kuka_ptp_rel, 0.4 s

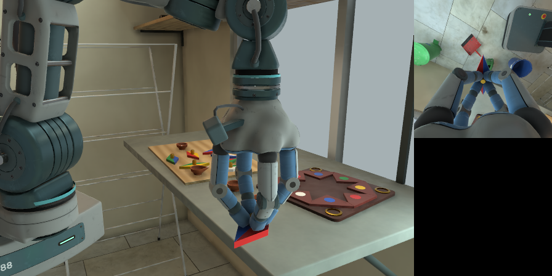R joints -14 -13 6 106 0 68 -114, 527 195 159, 0 0 -100, -78 63 0, 9, tips 0 -14 157, 14 0 158, 0 15 158, -14 0 157. Torso joints 585. Base. Camera 757 -168 368, -64 74 -23, 76 65 -2

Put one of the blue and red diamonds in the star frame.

PTP_REL {A1 -0.05, A2 -0.02, A3 0.04, A4 -0.03, A5 0.02, A6 0.00, A7 0.05}
GRIP(0.0)
SET_base({forward 63.3, left 6.5, turn_left 12.05})
